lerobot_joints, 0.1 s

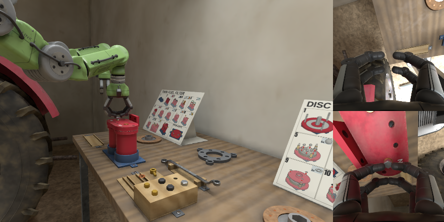R joints -34 7 41 60 141 126 5, 482 99 960, 3 14 -99, -97 26 0, 11, tips 18 -14 131, 18 13 131, -18 5 130, -18 -7 130. L joints 30 15 59 32 51 -135 97, 529 458 1032, 0 0 -100, -24 -97 0, 15, tips 19 15 131, 18 -16 131, -18 -15 131, -18 16 131. Torso joints 823. Base. Camera 195 -734 1109, 54 83 -14, 84 -54 2
{"right_j1.pos": -33.6, "right_j2.pos": 6.8, "right_j3.pos": 40.6, "right_j4.pos": 59.7, "right_j5.pos": 141.0, "right_j6.pos": 126.2, "right_j7.pos": 5.3, "right_grip.pos": 9, "right_thumb_x.pos": 17.8, "right_thumb_y.pos": -13.7, "right_thumb_z.pos": 131.1, "right_index_x.pos": 18.4, "right_index_y.pos": 13.2, "right_index_z.pos": 131.2, "right_middle_x.pos": -18.4, "right_middle_y.pos": 4.9, "right_middle_z.pos": 129.7, "right_ring_x.pos": -18.4, "right_ring_y.pos": -6.7, "right_ring_z.pos": 129.5, "left_j1.pos": 30.1, "left_j2.pos": 14.6, "left_j3.pos": 59.4, "left_j4.pos": 32.3, "left_j5.pos": 50.6, "left_j6.pos": -135.2, "left_j7.pos": 96.7, "left_grip.pos": 12, "left_thumb_x.pos": 18.7, "left_thumb_y.pos": 15.5, "left_thumb_z.pos": 130.7, "left_index_x.pos": 18.4, "left_index_y.pos": -15.5, "left_index_z.pos": 131.0, "left_middle_x.pos": -18.4, "left_middle_y.pos": -15.4, "left_middle_z.pos": 130.6, "left_ring_x.pos": -18.4, "left_ring_y.pos": 15.7, "left_ring_z.pos": 130.8, "t1.pos": 822.9, "forward.pos": 0.0, "left.pos": 0.0, "turn_left.pos": 0.0}

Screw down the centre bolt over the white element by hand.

{"right_j1.pos": -34.1, "right_j2.pos": 7.1, "right_j3.pos": 38.3, "right_j4.pos": 62.6, "right_j5.pos": 139.2, "right_j6.pos": 125.4, "right_j7.pos": 24.3, "right_grip.pos": 0, "right_thumb_x.pos": 17.8, "right_thumb_y.pos": -11.7, "right_thumb_z.pos": 130.1, "right_index_x.pos": 18.4, "right_index_y.pos": 10.2, "right_index_z.pos": 130.2, "right_middle_x.pos": -18.4, "right_middle_y.pos": 1.9, "right_middle_z.pos": 128.7, "right_ring_x.pos": -18.4, "right_ring_y.pos": -3.7, "right_ring_z.pos": 128.5, "left_j1.pos": 30.1, "left_j2.pos": 14.5, "left_j3.pos": 59.5, "left_j4.pos": 32.3, "left_j5.pos": 50.6, "left_j6.pos": -135.3, "left_j7.pos": 96.8, "left_grip.pos": 12, "left_thumb_x.pos": 18.7, "left_thumb_y.pos": 15.9, "left_thumb_z.pos": 130.7, "left_index_x.pos": 18.4, "left_index_y.pos": -15.6, "left_index_z.pos": 130.9, "left_middle_x.pos": -18.4, "left_middle_y.pos": -14.7, "left_middle_z.pos": 130.6, "left_ring_x.pos": -18.4, "left_ring_y.pos": 15.8, "left_ring_z.pos": 130.8, "t1.pos": 822.9, "forward.pos": 0.0, "left.pos": -0.1, "turn_left.pos": 0.0}
